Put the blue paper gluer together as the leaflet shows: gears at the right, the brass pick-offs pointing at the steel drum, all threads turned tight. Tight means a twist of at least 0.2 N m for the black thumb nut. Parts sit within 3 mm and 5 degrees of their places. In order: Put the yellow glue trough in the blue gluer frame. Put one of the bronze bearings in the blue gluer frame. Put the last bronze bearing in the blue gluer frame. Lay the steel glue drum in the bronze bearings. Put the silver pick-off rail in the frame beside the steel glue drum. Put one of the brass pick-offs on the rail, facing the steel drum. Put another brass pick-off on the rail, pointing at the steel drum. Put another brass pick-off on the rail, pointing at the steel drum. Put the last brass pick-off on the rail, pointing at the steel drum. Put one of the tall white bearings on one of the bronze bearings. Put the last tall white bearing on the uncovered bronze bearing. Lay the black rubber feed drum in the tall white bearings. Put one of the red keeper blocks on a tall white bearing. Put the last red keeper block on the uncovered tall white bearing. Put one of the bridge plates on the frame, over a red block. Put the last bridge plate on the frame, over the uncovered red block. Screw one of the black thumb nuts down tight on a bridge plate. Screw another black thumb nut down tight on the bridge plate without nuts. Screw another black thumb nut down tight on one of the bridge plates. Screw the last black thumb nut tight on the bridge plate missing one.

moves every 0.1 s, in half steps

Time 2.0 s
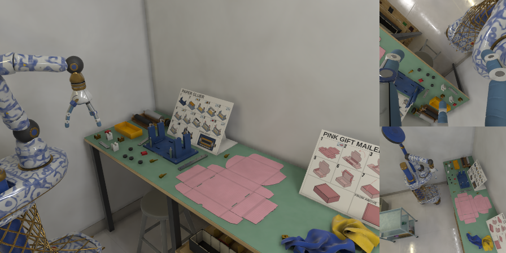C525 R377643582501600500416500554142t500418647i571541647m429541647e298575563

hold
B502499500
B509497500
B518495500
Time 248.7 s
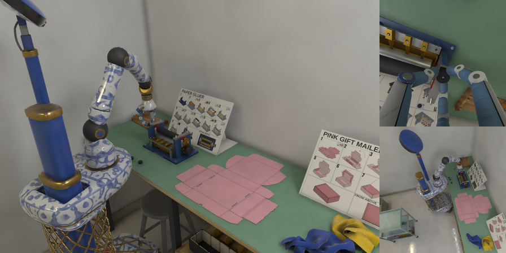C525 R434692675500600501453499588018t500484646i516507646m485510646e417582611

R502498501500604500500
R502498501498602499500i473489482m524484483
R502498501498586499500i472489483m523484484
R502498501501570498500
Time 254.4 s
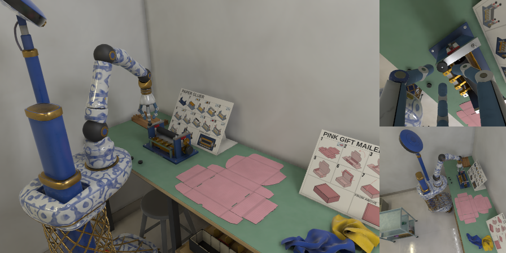C525 R434684675500600499592499462038t500473647i523514646m477513646e401579613

B467491498
B461490498
B465490499
B476493499
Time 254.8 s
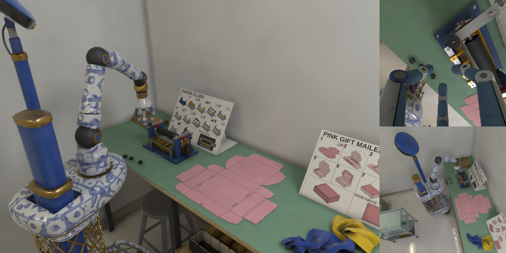C525 R430684659501600500592499461038t500473647i523514646m477513646e397579599

hold
hold
hold
hold
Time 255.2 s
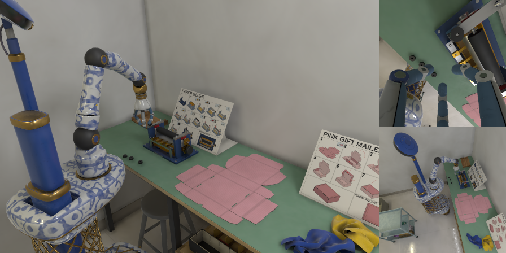C525 R429684657500600499592499461038t500473647i523514646m477513646e397579596

hold
hold
hold
hold
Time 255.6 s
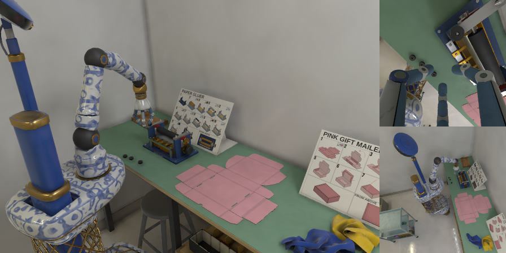C525 R429684657500600500592499461038t500473647i523514646m477513646e397579596

R492506497500486500500
R483514493500466500500
R469530488500440500500
R460542484502420501500
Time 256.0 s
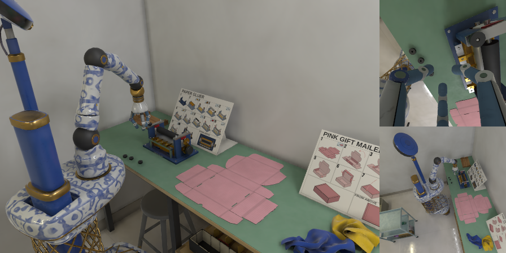C525 R424689655501600500600499493038t500473647i523514646m477513646e396579596

R452552481502406501500
R451556479500402500500
R448560480500400500500
R448560480499398502500
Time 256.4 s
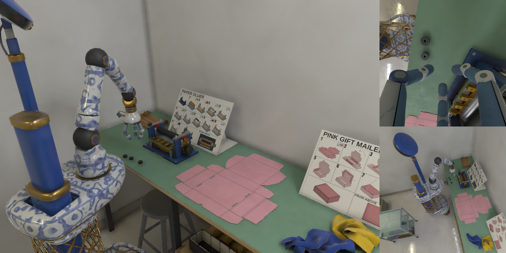C525 R413701651501600500578499562038t500473647i523514646m477513646e397579597

R449560478499398502500
R448558480502398501500
R450556481502402501500
R454552482500412500500
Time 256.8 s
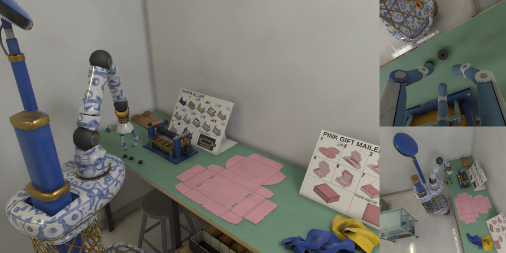C525 R403714647501600500516500599038t500473647i523514646m477513646e400582602

R466540485499432502500
R477524491499456502500
R489512495500478500500
hold
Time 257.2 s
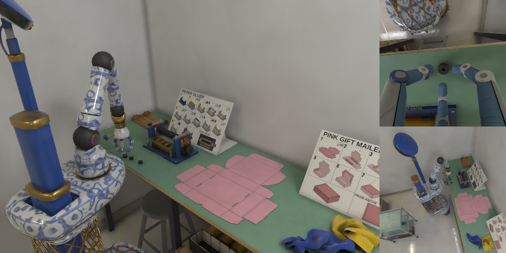C525 R398719645501600500486500599038t500473647i523514646m477513646e401585607

hold
hold
R500510503502502501500
R500522503500502503500
R499528502500500503500
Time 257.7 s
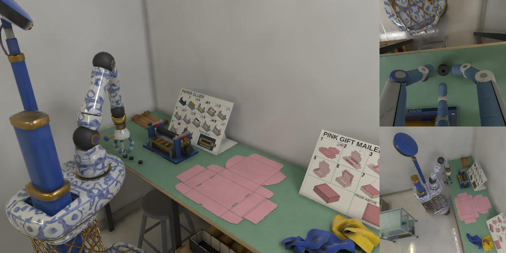C525 R398721646500600500487500599038t500473647i523514646m477513646e402586609

R500526500
R500518500
R502510501
R500506500
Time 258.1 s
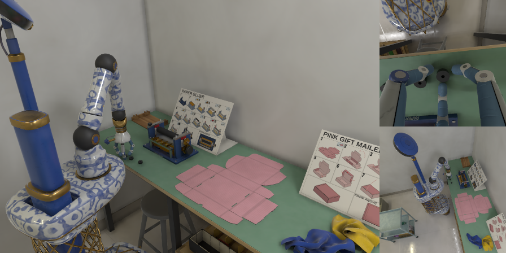C525 R398725646499600500487499599038t500473647i523514646m477513646e402589612

hold
hold
hold
Rt500505500i496497500m504498500
hold
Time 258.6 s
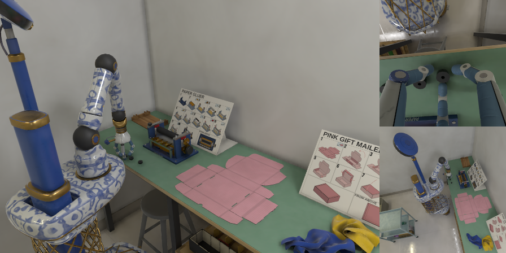C525 R398726646499600501487499599037t500474647i523513646m477513646e402589612

Rt500505500m504498500
Rt500505500i496498500m504498500
Rt500505500i496498500m504498500
Rt500505500i496498500m504498500
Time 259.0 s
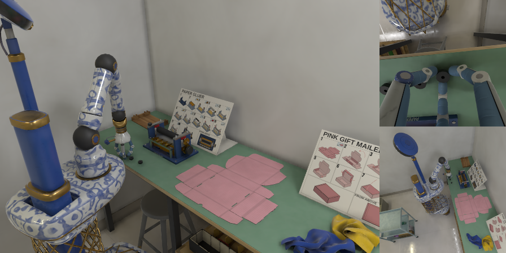C525 R398726646499600501487499599024t500481647i518510647m482511647e402589612

Rt500505500i496497500m504497500
Rt500501500i499499500m501499500
Rt500505497i495497497m506496497
Rt500508495i490494494m510494494
Rt500511495i487493493m513493493
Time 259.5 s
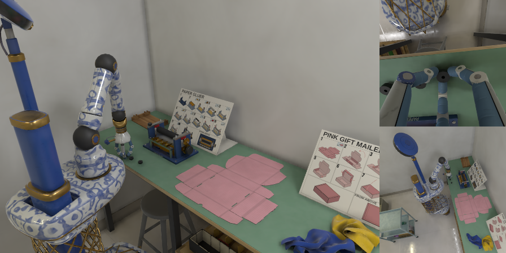C525 R398726646499600501487499599020t500483646i516509646m484509646e402589612

Rt500510496i488493494
Rt500506497i492495496m507496496
hold
hold
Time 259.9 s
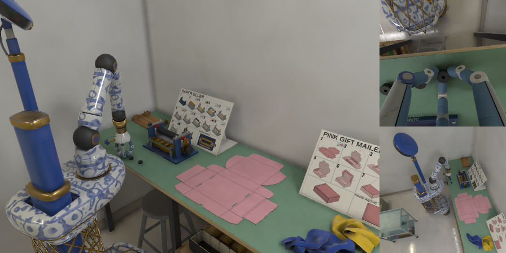C525 R398726646499600501487499599020t500483646i516509646m484509646e402589612

R506486499500496500500
R514470498500490500500
R535454496500472500500
R560440492500450500500
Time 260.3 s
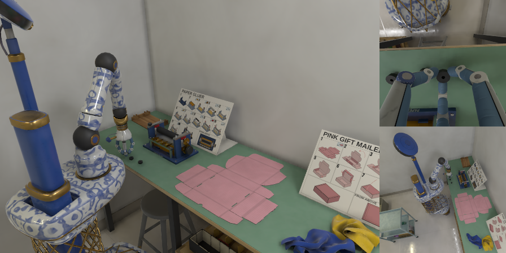C525 R400722645499600501481499598020t500483646i516509646m484509646e405586606

R590434488502428501500
R610434483502414501500t500508497i490494495m510495496
R619436482500406500500t500509496i488494494m511494495
R620436483500402500500i488493494
